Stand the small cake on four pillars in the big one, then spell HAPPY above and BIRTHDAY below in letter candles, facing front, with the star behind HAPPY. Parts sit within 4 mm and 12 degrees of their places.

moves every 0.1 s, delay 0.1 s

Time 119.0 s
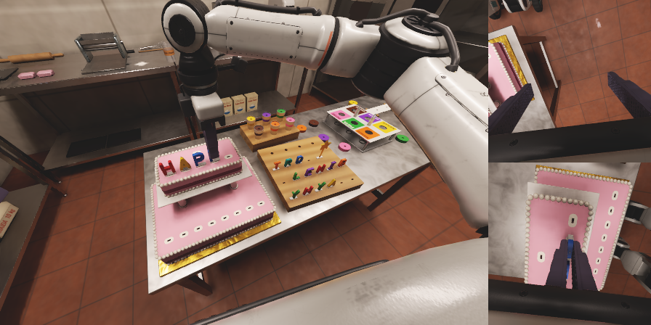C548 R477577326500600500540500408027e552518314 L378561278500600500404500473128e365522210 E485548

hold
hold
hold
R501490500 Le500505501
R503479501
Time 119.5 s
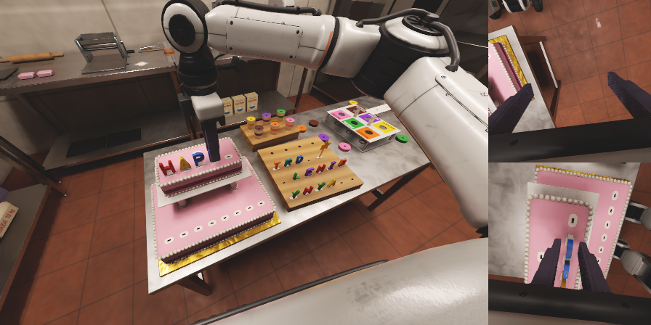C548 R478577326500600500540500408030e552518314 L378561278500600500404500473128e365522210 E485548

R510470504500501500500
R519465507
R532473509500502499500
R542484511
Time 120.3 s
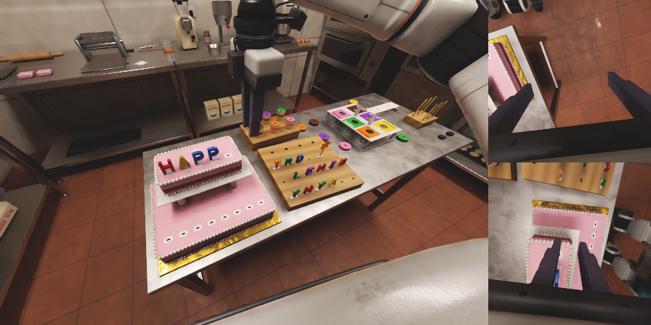C548 R505562331499600500536500407030e572512312 L378559278500600500404500473128e365522211 E485548

R544525501e542516489
R542527500500501500500
R540529500
R539532500499501499500
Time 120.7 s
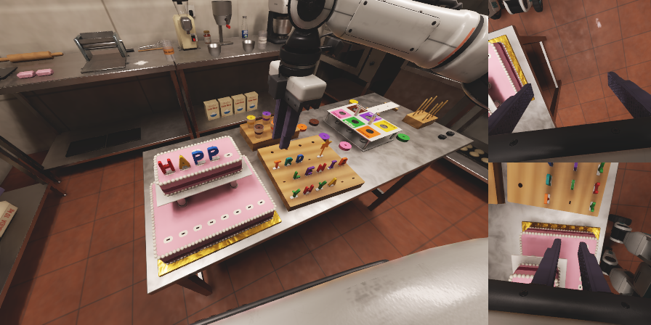C548 R526575331499600501534501406030e596521305 L378559278500600500404500473128e365522211 E485548

R538533500
R537533500
R537534500
R536535499500501500500
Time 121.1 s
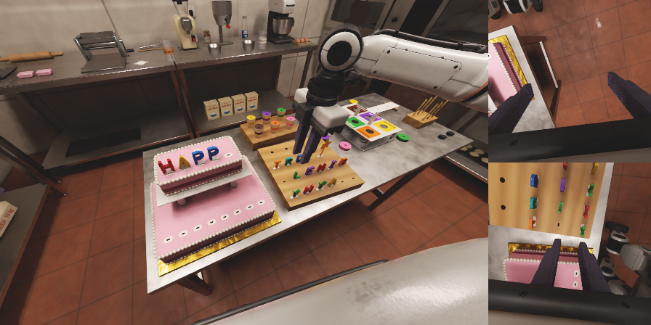C548 R541588331500600500533500406030e606527299 L378559278500600500404500473128e365522211 E485548

R536535499
R535535500e521508477
R533534500
R531531500
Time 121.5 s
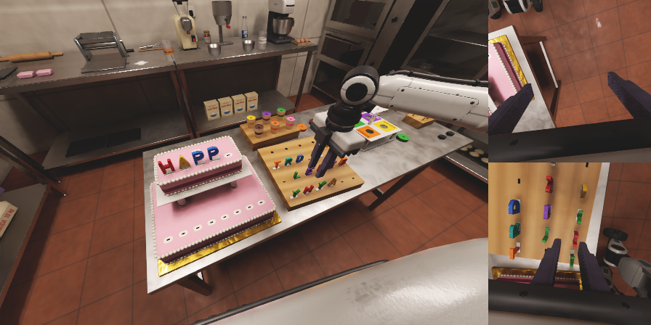C548 R558605331500600500532500405030e619534287 L378559278500600500404500473128e365522211 E485548

R524525499
R516516499
R508508500
hold
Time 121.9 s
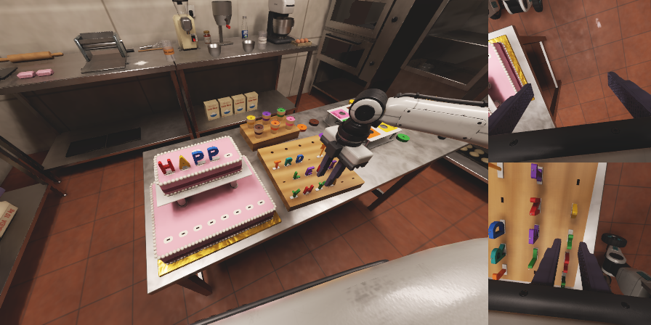C548 R566613331500600500532500405030e622536282 L378559278500600500404500473128e365522211 E485548

hold
hold
R500508500
R500516500
R501518499
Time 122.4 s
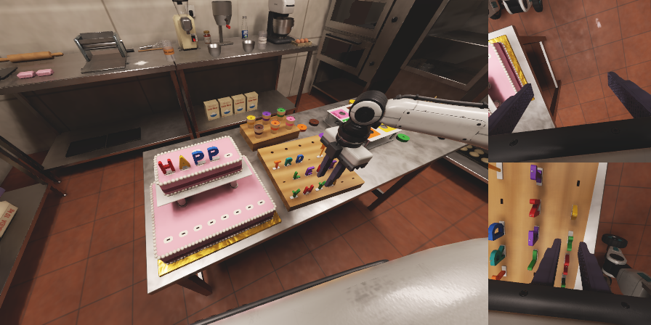C548 R566615331500600500532500405030e622536282 L378559278500600500404500473128e365522211 E485548

R500515500
R500509500
R500503500
hold
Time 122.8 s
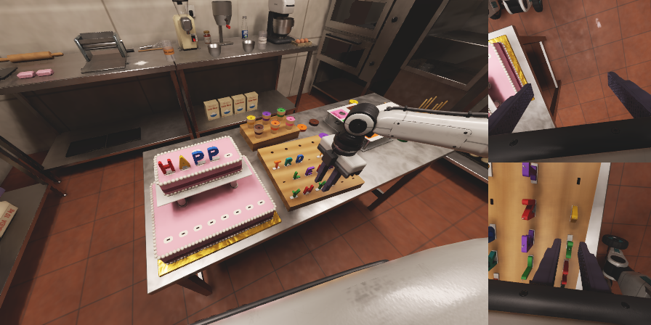C548 R566621331500600500532500405030e621538283 L378559278500600500404500473128e365522211 E485548

R500500500500500500478
hold
hold
hold
hold
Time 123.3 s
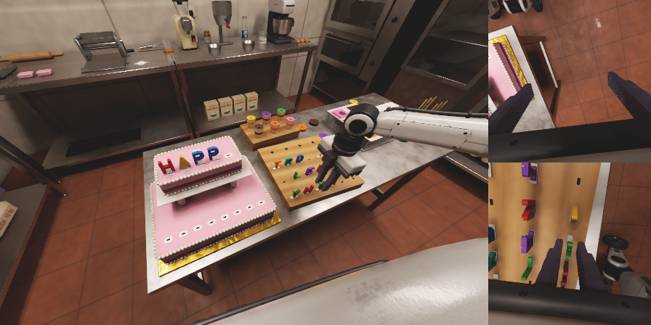C548 R566621331500600500532500405008e621538283 L378559278500600500404500473128e365522211 E485548

hold
R500500500500500500497
hold
hold
R500490500
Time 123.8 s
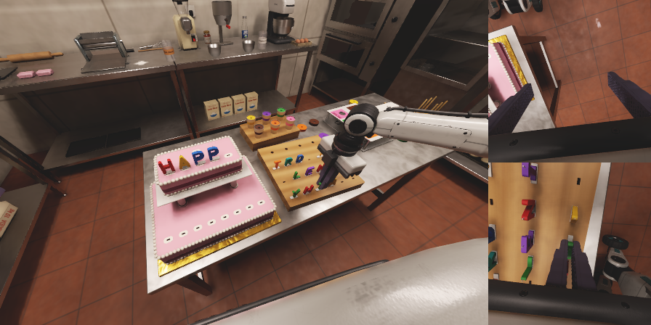C548 R566621331500600500532500405008e621538283 L378559278500600500404500473128e365522211 E485548

R500480500
R498472500
R496467500
R488461500
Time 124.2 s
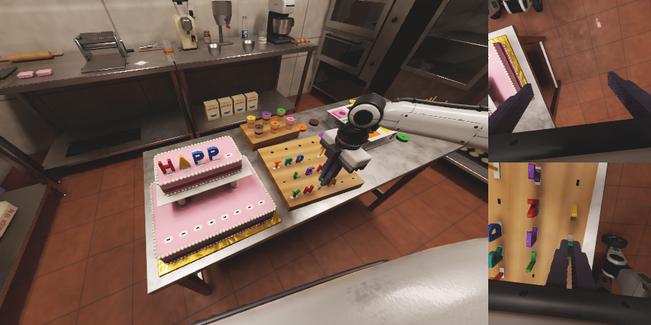C548 R566614331500600500532500405007e622536282 L378559278500600500404500473128e365522211 E485548

R479458500500499500500e491488513 Le500500499
R470460500e484485520
R465463500e480487524
R461466500500499500500
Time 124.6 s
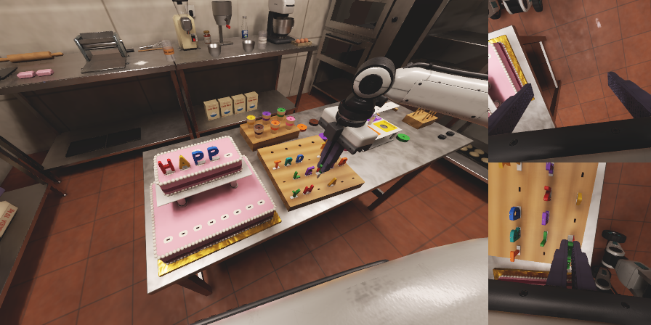C548 R555593331500600500533500406007e616529290 L378559278500600500404500473128e365521211 E485548

R458469500
R457471500499499500500
R456473500499498500500
R455475500500498500500e463483523
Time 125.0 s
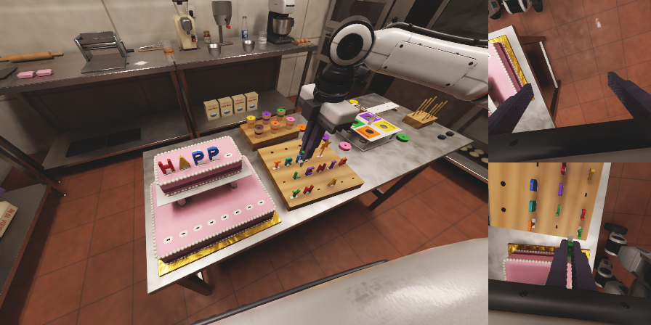C548 R539582331500600500534500406007e606526299 L378559278500600500404500473128e365521211 E485548

R454476500500498500500e462482520
R454477499500498500500e459484518
R453479499500498501500e458486515
R451481500e457487512
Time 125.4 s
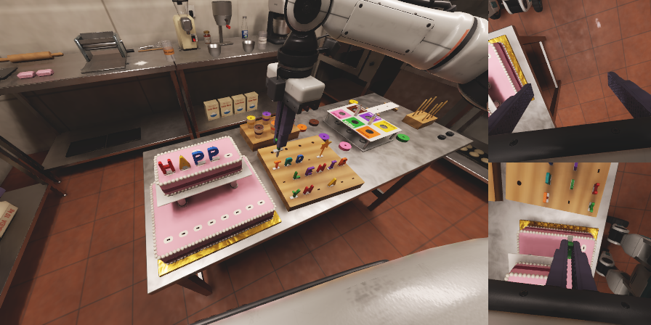C548 R516569330501600499537499407007e584517310 L378559278500600500404500473128e365522211 E485548

R451484499501499500500e454488510
R452488499501499500500e454489507
R454492499500499501500e457493504
R464496499500499501500e467495501
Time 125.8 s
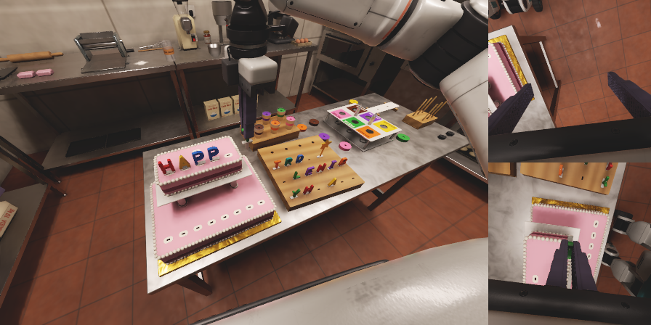C548 R497563330501600500539500408007e568513313 L378559278500600500404500473128e365521211 E485548

R476498499
R488499500
R497499500
hold
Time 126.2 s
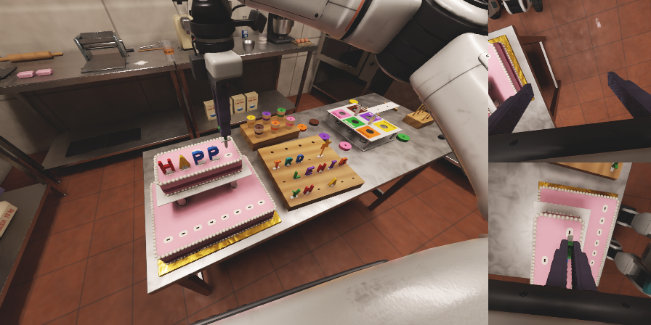C548 R486562330500600500540500408007e557511313 L378559278500600500404500473128e365521211 E485548

hold
R502507501
R503514502
R503517501
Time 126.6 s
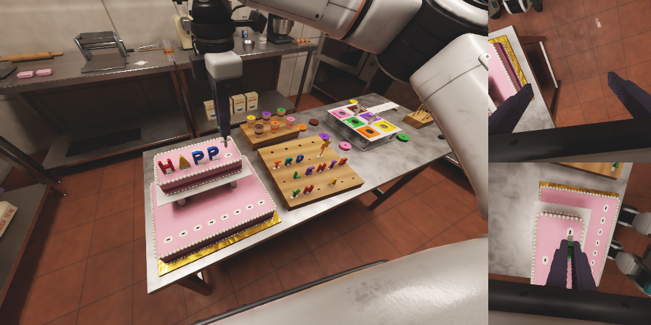C548 R486564330500600500540500408007e558513313 L378559278500600500404500473128e365521211 E485548

R501517500
R501517500
R501516500
R500515500
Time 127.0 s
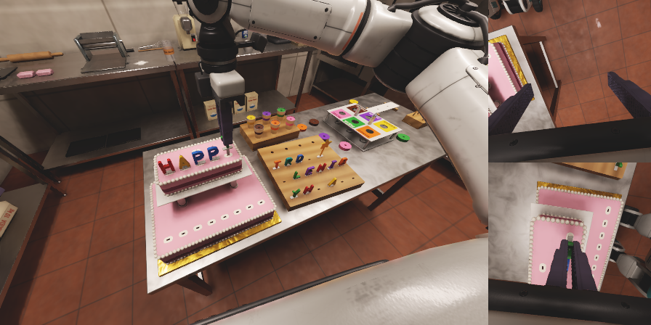C548 R487571330500600500540500408007e559517314 L378559278500600500404500473128e365521211 E485548

R500513500
R500508500
hold
hold
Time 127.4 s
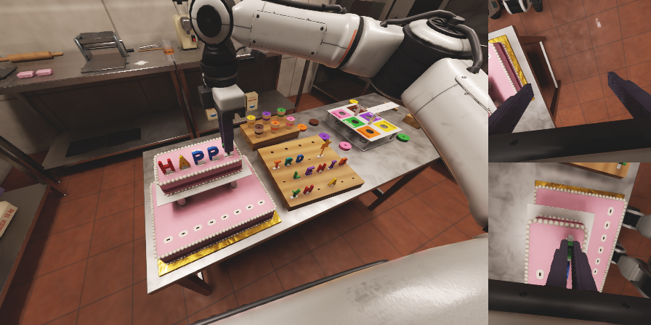C548 R487576330500600500540500408007e560519315 L378559278500600500404500473128e365521211 E485548

R500500500500500500523
hold
hold
hold
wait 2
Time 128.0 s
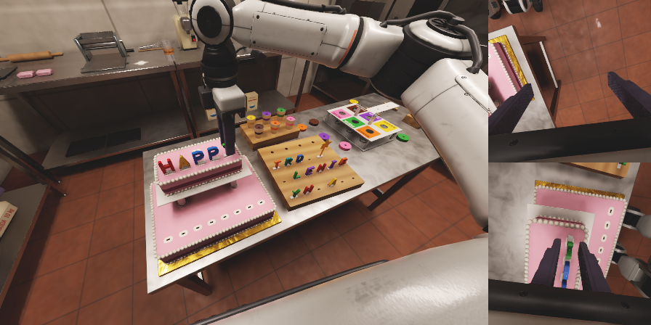C548 R487576330500600500540500408030e560519315 L378559278500600500404500473128e365521211 E485548

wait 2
R501489501
R504477502
R513468505500501500500e508484496
R524465509e517481494
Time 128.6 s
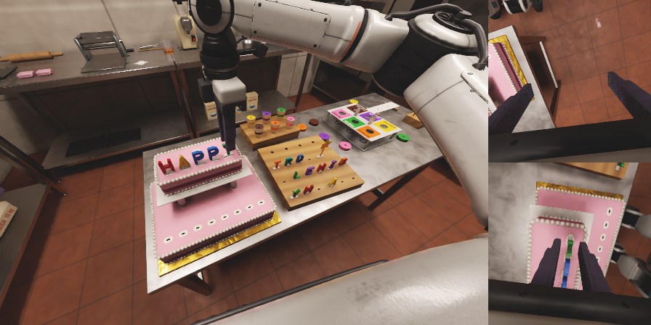C548 R488569331500600500540500408030e561515314 L378559278500600500404500473128e365521211 E485548

R536472513500501500500
R545485516500502500500
R550497516
R552505515500502499500
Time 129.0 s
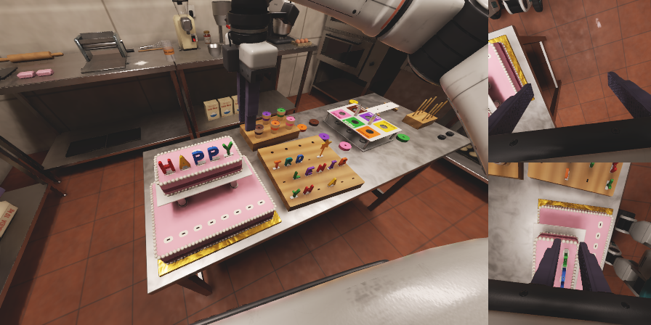C548 R505559337499600500537500407030e576513311 L378559278500600500404500473128e365521211 E485548

R551512513e539509490
R549516513500501499500e539510487
R548520512500501500500
R548522512500502500500
